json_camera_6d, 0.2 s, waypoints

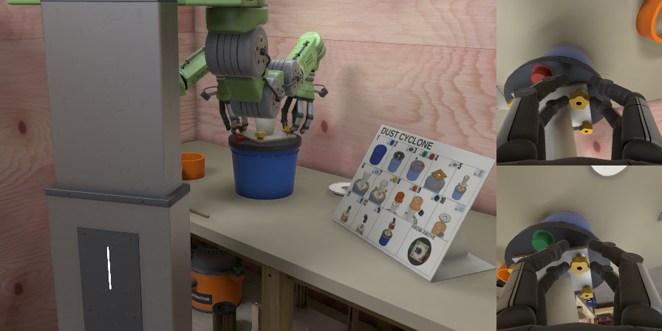R 145 -121 1877, -20 97 17, 42 24 -88, 27, tips 19 -21 147, 18 22 147, -18 24 147, -18 -24 147. L -39 -125 1894, 19 92 34, -38 -25 89, 29, tips 18 22 146, 18 -22 146, -18 -23 147, -18 23 147. Base. Camera 594, 0 -96 -27
{"right": {"position": [0.145, -0.121, 1.877], "rotation": [0.887, 0.102, 0.450, 0.418, 0.236, -0.877], "gripper": 0.027, "thumb": [0.019, -0.021, 0.147], "index": [0.018, 0.022, 0.147], "middle": [-0.018, 0.024, 0.147], "ring": [-0.018, -0.024, 0.147]}, "left": {"position": [-0.039, -0.125, 1.894], "rotation": [-0.907, 0.297, -0.298, -0.376, -0.253, 0.891], "gripper": 0.029, "thumb": [0.018, 0.022, 0.146], "index": [0.018, -0.022, 0.146], "middle": [-0.018, -0.023, 0.147], "ring": [-0.018, 0.023, 0.147]}, "base": [0.000, 0.000, 0.000]}

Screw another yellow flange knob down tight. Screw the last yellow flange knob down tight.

{"right": {"position": [0.146, -0.120, 1.873], "rotation": [0.967, 0.161, 0.198, 0.151, 0.261, -0.953], "gripper": 0.020, "thumb": [0.019, -0.016, 0.147], "index": [0.018, 0.017, 0.147], "middle": [-0.018, 0.019, 0.147], "ring": [-0.018, -0.019, 0.147]}, "left": {"position": [-0.040, -0.125, 1.899], "rotation": [-0.972, 0.228, -0.052, -0.115, -0.270, 0.956], "gripper": 0.019, "thumb": [0.018, 0.015, 0.144], "index": [0.018, -0.011, 0.142], "middle": [-0.018, -0.011, 0.143], "ring": [-0.018, 0.011, 0.143]}, "base": [0.000, 0.000, 0.000]}
